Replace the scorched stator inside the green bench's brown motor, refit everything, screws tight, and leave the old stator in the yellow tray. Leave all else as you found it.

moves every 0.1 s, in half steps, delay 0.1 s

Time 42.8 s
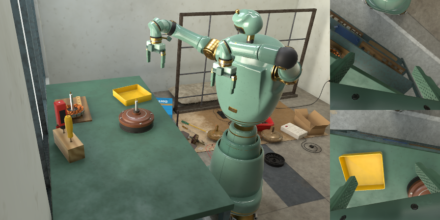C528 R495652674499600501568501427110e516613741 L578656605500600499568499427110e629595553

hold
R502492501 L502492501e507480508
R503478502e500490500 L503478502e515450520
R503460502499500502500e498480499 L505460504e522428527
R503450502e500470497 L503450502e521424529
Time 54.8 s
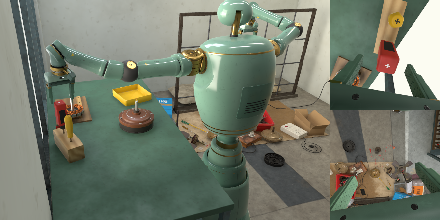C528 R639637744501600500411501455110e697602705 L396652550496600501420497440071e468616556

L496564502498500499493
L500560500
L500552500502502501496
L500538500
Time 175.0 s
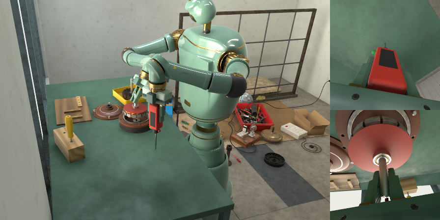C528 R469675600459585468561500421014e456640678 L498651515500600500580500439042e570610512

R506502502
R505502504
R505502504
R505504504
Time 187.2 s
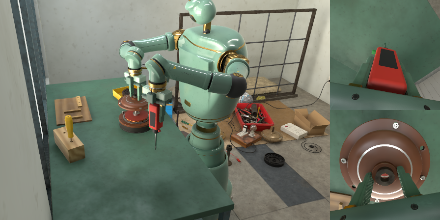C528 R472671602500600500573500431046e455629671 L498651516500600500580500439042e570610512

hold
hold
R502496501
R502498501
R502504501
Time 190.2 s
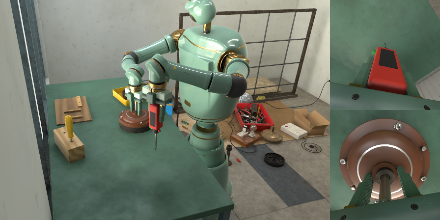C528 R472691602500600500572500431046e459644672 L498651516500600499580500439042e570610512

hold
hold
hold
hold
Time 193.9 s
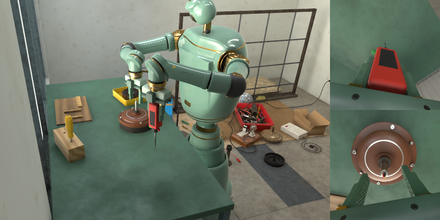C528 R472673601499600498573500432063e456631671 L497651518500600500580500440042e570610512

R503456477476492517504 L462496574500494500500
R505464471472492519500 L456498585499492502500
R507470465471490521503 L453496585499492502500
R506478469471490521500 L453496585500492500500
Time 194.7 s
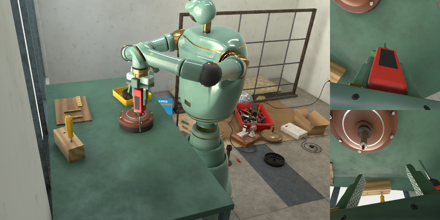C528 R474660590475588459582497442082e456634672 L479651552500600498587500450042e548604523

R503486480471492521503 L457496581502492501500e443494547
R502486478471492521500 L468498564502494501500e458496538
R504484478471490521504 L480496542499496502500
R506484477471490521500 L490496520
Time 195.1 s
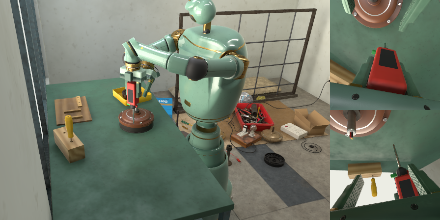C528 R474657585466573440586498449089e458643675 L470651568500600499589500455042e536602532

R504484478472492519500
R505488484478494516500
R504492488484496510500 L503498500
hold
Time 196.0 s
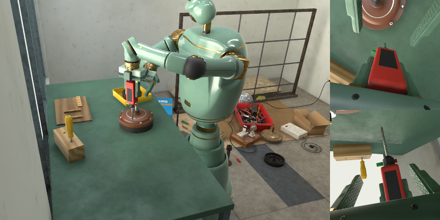C528 R475653580462554425589501455089e460652678 L470651569499600498589500455042e534602534

R501522466
R497530452498502499500
R493536447
R490532454500500500500
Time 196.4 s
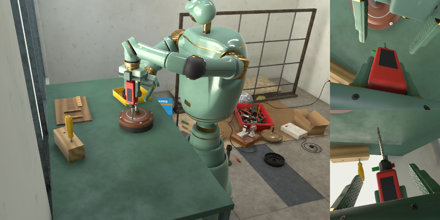C528 R475657574462554425589500455089e462654673 L470651569499600498589500455042e534602534

R491524465
R502512478
R513504487
R519500489
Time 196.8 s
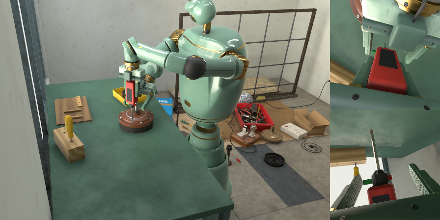C528 R473663566462554425589500455089e465656669 L470651569499600498589500455042e534602534

R519498492
R514498495 L500496503502500501500
hold
hold
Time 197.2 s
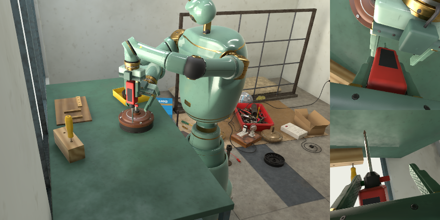C528 R476663564462554425589500455089e466656666 L470650569500600498589499455042e534602534

R491498508
R482496516
R487486530
R501474544
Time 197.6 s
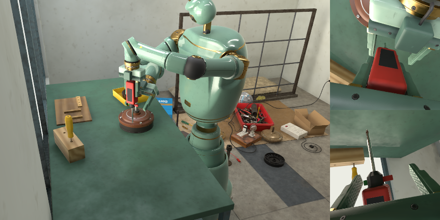C528 R474663565462554425589500455089e465656668 L470650569499600498589500455042e534602534

R514460559e483486532
R514456569501500498500e479480537
R491464577507500495500e475474552
R460480578512500494500e471468569
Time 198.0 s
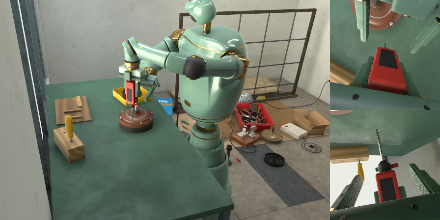C528 R476656577463554425589499455089e462654676 L470650569499600499589500455042e534602534

R434492575516500492500e474466582
R421500572519500489500 L502498504
R416504572519500489500 L512494520500502500500
R415504573520500490500 L524492541500506500500
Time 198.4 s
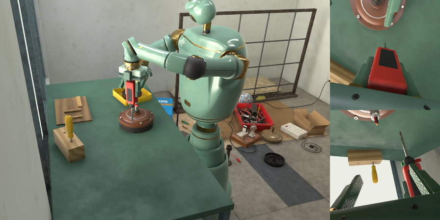C528 R463654593466564431589499455089e457647692 L470651569499600498589500455042e534602534

R418504573520500490500 L537488567500510500500
R419504571517500491500 L548488585500514500500
R416504572517500491500 L553494595500516500500e489484517
R416504572519500489500 L553500597501516498500e480492522
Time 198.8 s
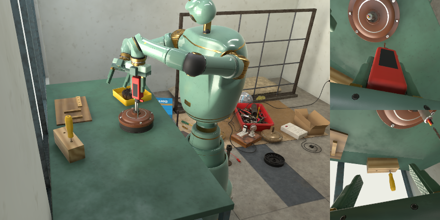C528 R445655608471575441589500455089e456641707 L477649582499600498586500449042e534598536

R417504570520500490500 L552504596501514498500
R420504570519500492500 L548508591500514500500
R419504571517500491500 L540510572500512500500
R419504571519500489500 L531508552501508498500
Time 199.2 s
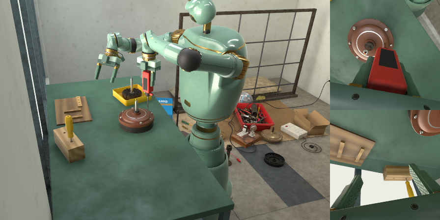C528 R427657623477585453589500455089e456636715 L487651602498600498580500440042e529596542

R419504568519500492500 L515502527
R424504565518500494500
R438502553515500494500
R459502536511502496500
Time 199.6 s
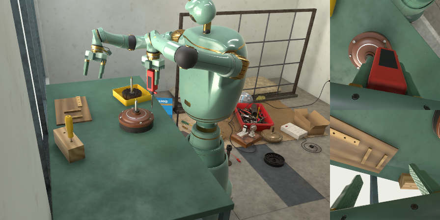C528 R409658638483592464590499455089e455631715 L491652609499600499578500437042e527595545

R481500518
hold
R500498500502500501500 L503498500
hold
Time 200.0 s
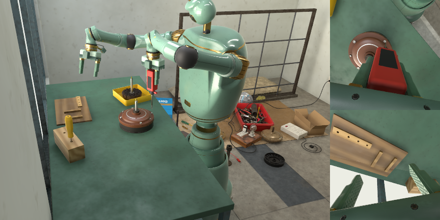C528 R403658643485594469589499455089e455630713 L491652609499600499578500437042e527595545

hold
hold
hold
L500504500
L497518500502502501500
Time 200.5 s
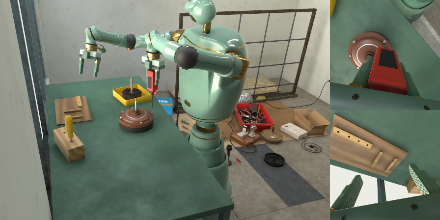C528 R403658643485594469589500455089e455630713 L491652609499600499578500437042e527596545

L497528500
L500528500
L502522501
L502516501
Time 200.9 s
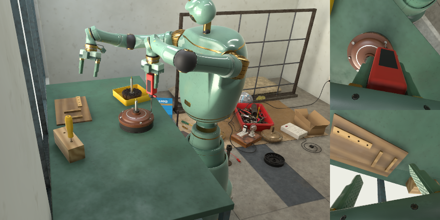C528 R403658643485594470589500455089e455630713 L490657609499600500577501436042e526599545

L500514503
L499512502
hold
L500510500502500501500
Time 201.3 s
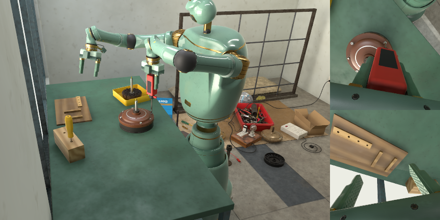C528 R403658643485594469589500455089e455630713 L491658609499600498577500436042e526599545

hold
hold
L500510500
hold
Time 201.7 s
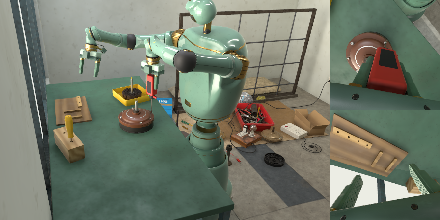C528 R403658643485594469589500455089e455630713 L491658609499600499577500436042e526600545

hold
hold
hold
L500510500
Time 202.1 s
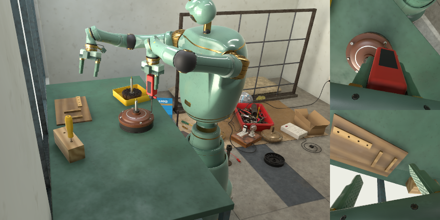C528 R403658643485594469589500455089e455630713 L491658609499600499577500436042e526600545

hold
L500510500
hold
L500510500
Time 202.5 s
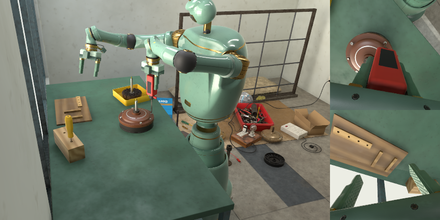C528 R403658643485594469589500455089e455630713 L491659609499600499577500436042e526600545

hold
L500510500
hold
hold
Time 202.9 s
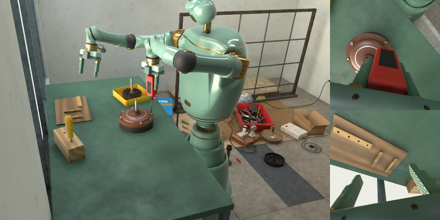C528 R403658643485594469589500455089e455630713 L491659609499600499577500436042e526600545

hold
L500510500
hold
hold
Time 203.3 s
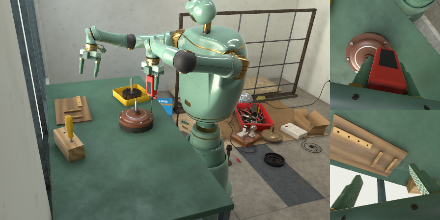C528 R403658643485594469589500455089e455630713 L491659609499600499577500437042e526600545

hold
L499512502
hold
L500510500
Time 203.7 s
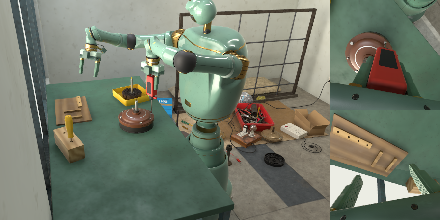C528 R403658643485594469589500455089e455630713 L491659609499600499578500437042e526600545

hold
hold
hold
hold
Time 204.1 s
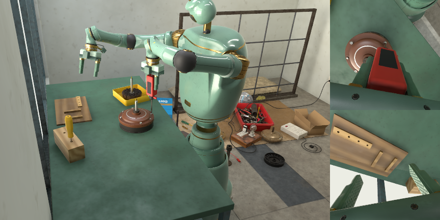C528 R403658643485594469589500455089e455630713 L491659609499600498579500438042e526600545

hold
L500508500502502501500
L500504500502500501500
L500502500502498501500
L502498501502496501500
L502486501
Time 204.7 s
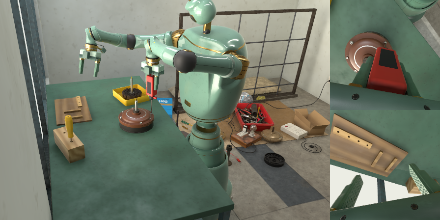C528 R403658643485594469589500455089e455630713 L491659609499600499579500439042e526600545

L498474503
L489460507
L475458513
R502500501 L446472524499502502500
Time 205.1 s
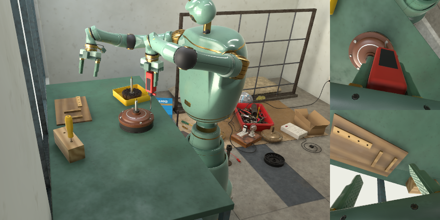C528 R403658643485594469589500455089e455630713 L489653610499600499580501440042e526596546

L423490536499504502500
L411498542500504500500e455522571
L414500542500504500500
L433500531500504503500
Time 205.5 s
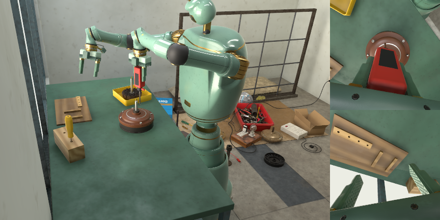C528 R403658643485594470589500455089e455630713 L473651618500600499578500438042e520597558

L454498523
L480496510500502503500
L495498503
hold
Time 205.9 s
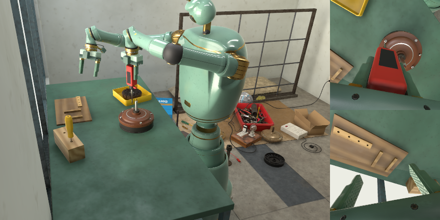C528 R403658643485594469589500455089e454630713 L464651622499600499577501436042e515600568

hold
L503500500
L503512500
L503526500
L503532500498500499500
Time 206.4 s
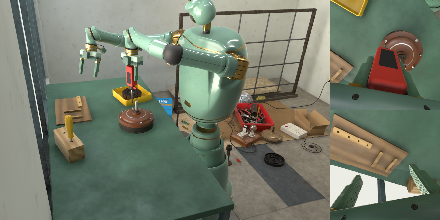C528 R403658643485594469589500455089e454630713 L465653622498600499577501436042e515600568

L503528500
L503520500
L501516498
hold
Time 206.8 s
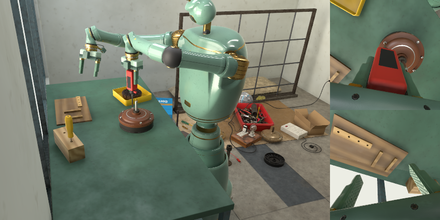C528 R403658643485594469589500455089e454630713 L465658622499600498577500436042e515603568

L498514499
hold
L500512500500500500500
hold
